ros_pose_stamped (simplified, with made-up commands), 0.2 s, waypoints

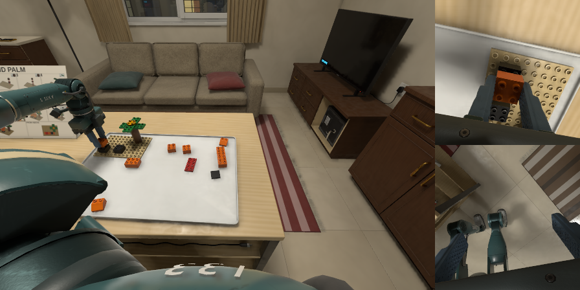R 391 -279 274, 0 0 -100, 0 -100 0, 110. L 315 700 58, 0 0 -100, 90 44 0, 30. Base. Head 31 41. Camera 102 43 492, 65 39 -66, 51 -86 0
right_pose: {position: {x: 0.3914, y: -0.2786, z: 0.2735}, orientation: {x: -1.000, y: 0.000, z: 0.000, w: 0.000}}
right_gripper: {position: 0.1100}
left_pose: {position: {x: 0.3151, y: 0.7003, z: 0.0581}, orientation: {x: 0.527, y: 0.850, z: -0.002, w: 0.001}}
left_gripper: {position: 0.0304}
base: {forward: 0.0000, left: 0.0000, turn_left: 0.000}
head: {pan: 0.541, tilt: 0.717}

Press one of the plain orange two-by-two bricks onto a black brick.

left_pose: {position: {x: 0.3159, y: 0.7009, z: 0.0581}, orientation: {x: 0.527, y: 0.850, z: -0.002, w: 0.001}}
left_gripper: {position: 0.0000}
base: {forward: -0.0001, left: 0.0000, turn_left: 0.000}
head: {pan: 0.539, tilt: 0.717}
